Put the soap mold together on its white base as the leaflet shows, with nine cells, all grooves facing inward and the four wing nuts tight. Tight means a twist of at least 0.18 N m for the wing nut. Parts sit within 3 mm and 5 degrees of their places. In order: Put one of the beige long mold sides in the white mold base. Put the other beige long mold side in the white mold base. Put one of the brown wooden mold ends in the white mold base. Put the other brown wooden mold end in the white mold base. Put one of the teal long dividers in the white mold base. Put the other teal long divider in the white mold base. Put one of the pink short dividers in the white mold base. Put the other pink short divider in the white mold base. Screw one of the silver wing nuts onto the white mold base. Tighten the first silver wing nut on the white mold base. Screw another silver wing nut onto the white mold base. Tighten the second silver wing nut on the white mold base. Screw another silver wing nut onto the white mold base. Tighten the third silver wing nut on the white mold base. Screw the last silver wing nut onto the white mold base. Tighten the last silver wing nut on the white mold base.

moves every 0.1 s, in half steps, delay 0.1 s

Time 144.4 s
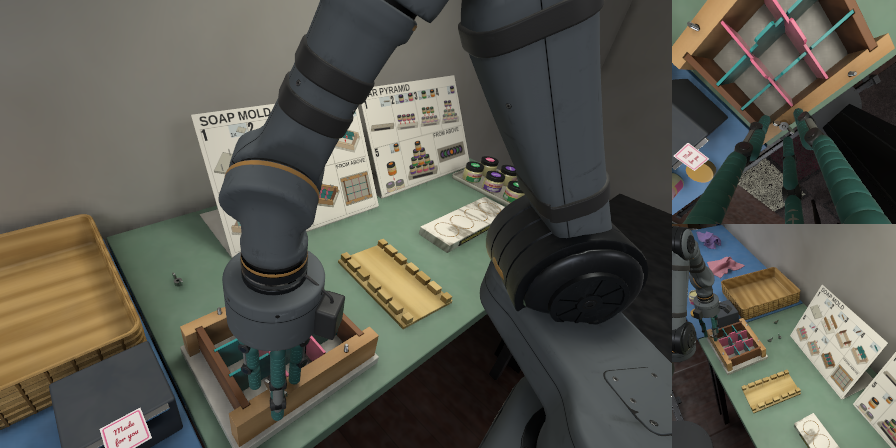C534 R489613317499600500569500573043e521490316

R500500500500498500463
hold
hold
hold
hold
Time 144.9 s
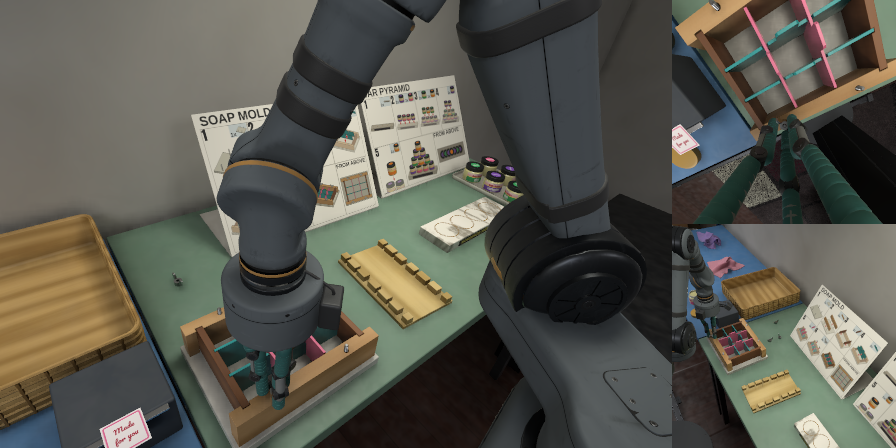C534 R489613316499600500560500580017e521490316

hold
hold
R501500502498548501500
R500500503498598501500
R500500503500618500500
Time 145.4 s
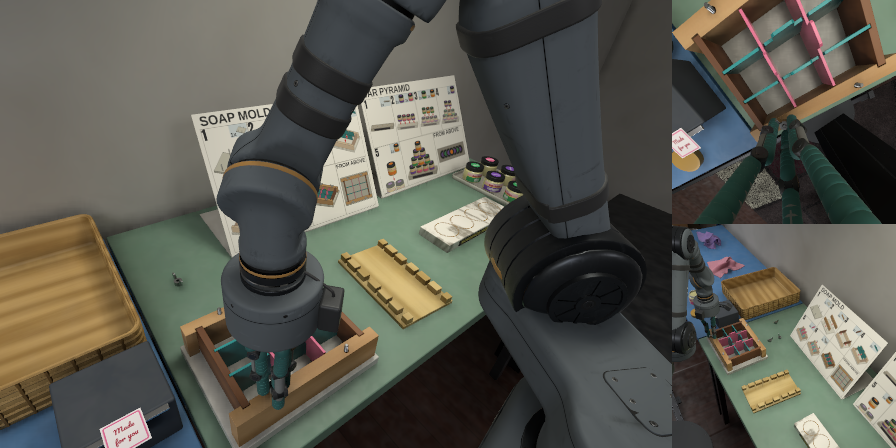C534 R489613316499600500570500571016e521490315

R500500503500618500500e507506502
R500500503498618501500
R500500503500620503500
R503500503498620501500
R503500503498620501500
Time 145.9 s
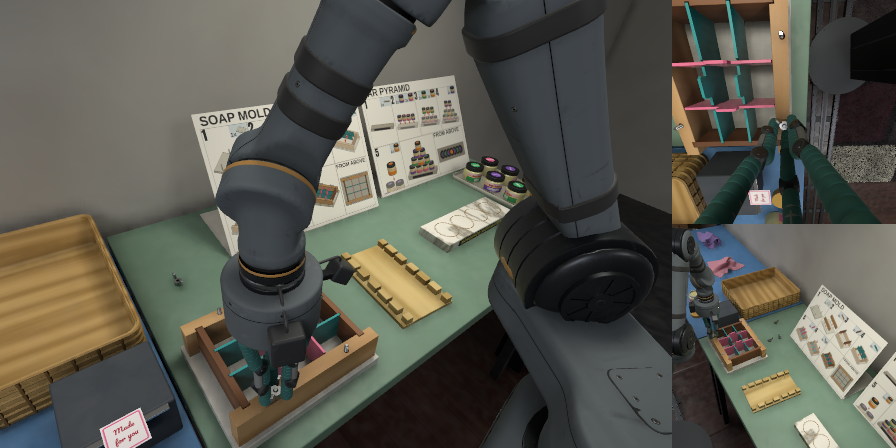C534 R489613317500600500596500470016e521490316

R503500503498618501500
R503500503500618500500
R504500502500620500500
R504500502501620502500
R504500502500618500500
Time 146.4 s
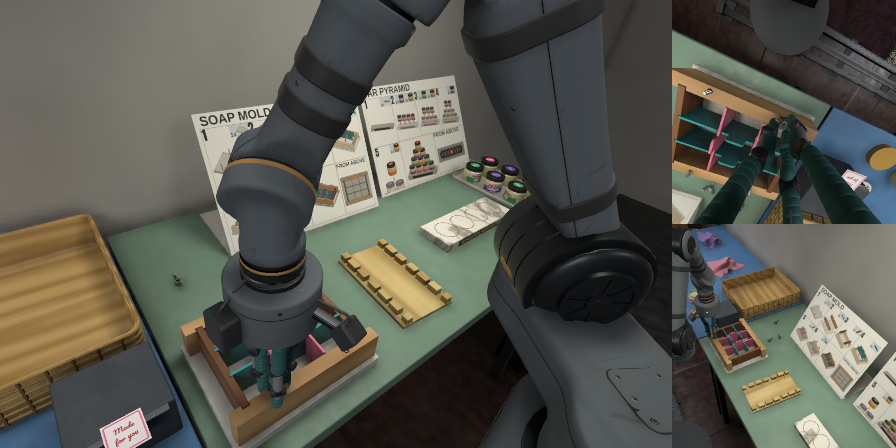C534 R489613317500600500516500401016e522490316

R503500500500618500500
R503500500500620500500
R503500500500618500500
R503500500500618500500
R502500499500620500500
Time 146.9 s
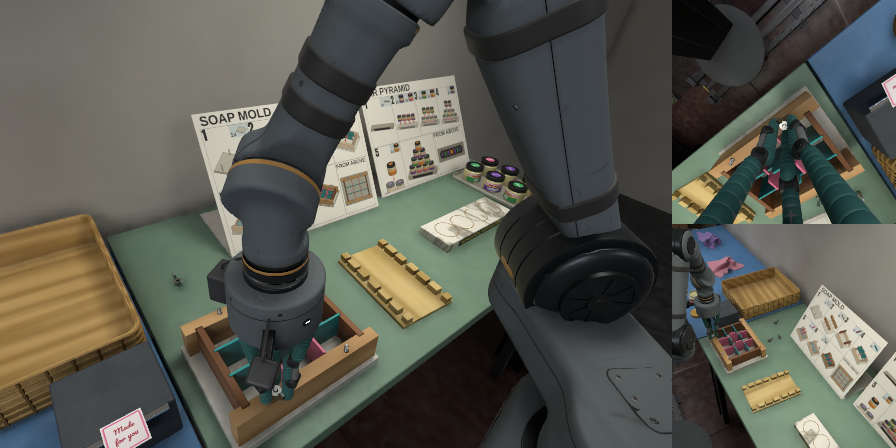C534 R489613317499600500420499440015e522490316

R502500499499618498500e503504500
R502500499499618498500
R502500499500620500500
R502500499500620500500
R500500500498618501500
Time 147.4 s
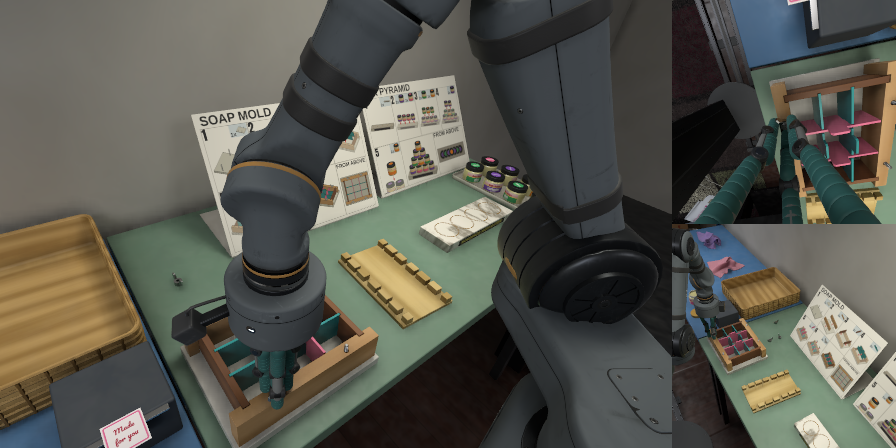C534 R489613317499600500411499545015e523491316

R500500500497610500528
R500500500497570500500
R497500500500526500500
hold
hold
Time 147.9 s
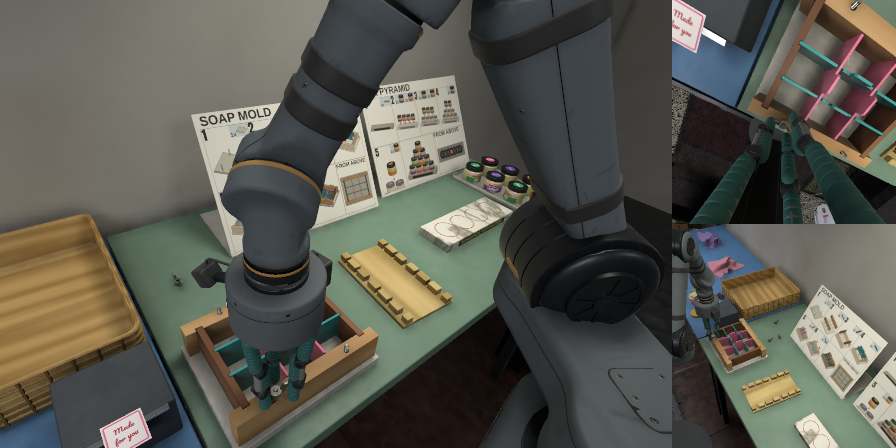C534 R489613317499600500466500594035e523491316

hold
hold
hold
R500500500500452500500
R501500502500404500500
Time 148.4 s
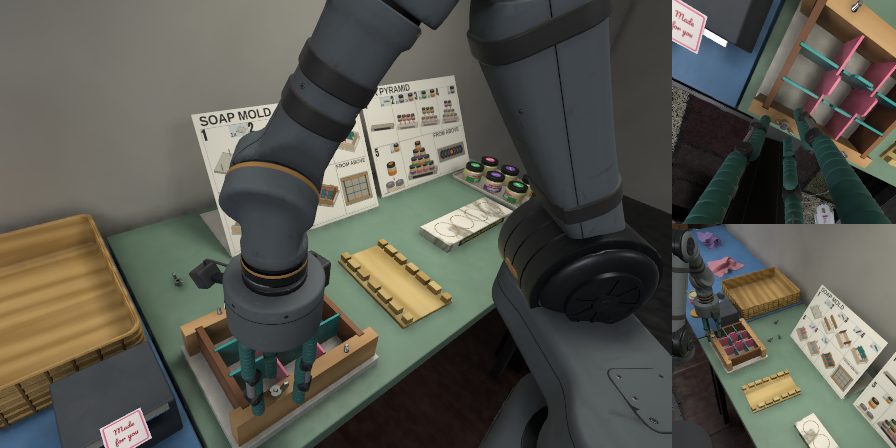C534 R489613316499600500462500593044e523491316

R501500502500384500500
R501500502500382500500
R500500500500382500500e507504502
R500500500500382500500
R503500500500384500500
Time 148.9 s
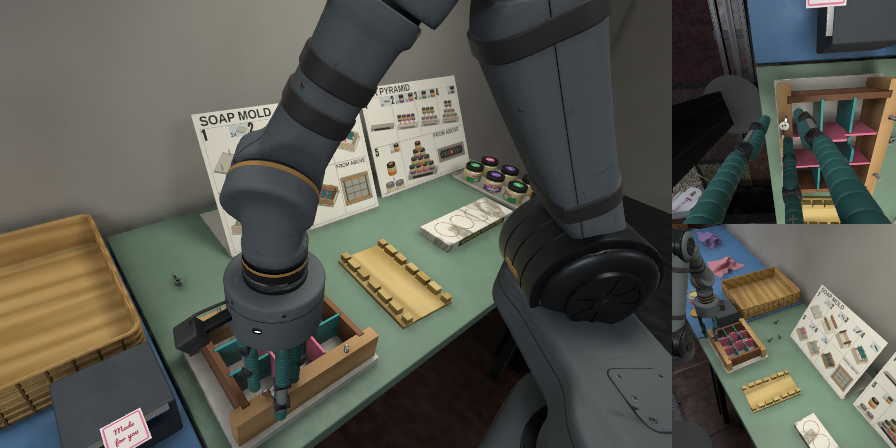C534 R489613317499600500400499500044e523491316

R500500500500382500500
R497500500500384500500
R500500500500384500500
R501500502501382502500
R500500500501382502500
